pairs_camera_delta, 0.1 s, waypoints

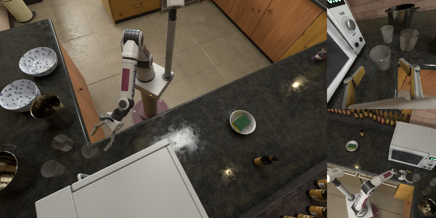R -364 184 949, -60 77 22, -71 -64 29, 115. Camera 2050, 3 -43 -90

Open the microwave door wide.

position x=-4 y=+3 z=+0 rotation rx=-0.2 ry=-0.1 rz=+0.2
